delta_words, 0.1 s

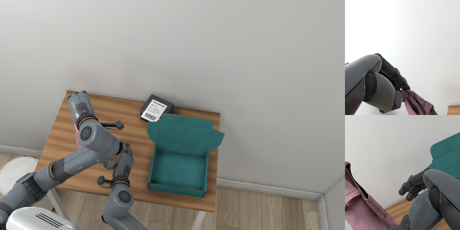R -143 1096 621, -62 41 67, 66 -19 73, 61, tips 17 8 124, 27 86 125, 6 85 125, -16 86 121. L -239 939 712, -29 79 54, 37 61 -70, 0, tips 15 -47 120, 24 -57 125, 6 -52 124, -13 -48 121. Base. Camera 1323, 6 81 59, 100 -8 0

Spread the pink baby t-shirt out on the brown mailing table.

R left 6 down 9 away 9 tipaway 1 cw 1 tipleft 4 close 8t500505500i500495500m500495500r500495500 L left 1t505483491i498519492m500505497r500500500 B500500500
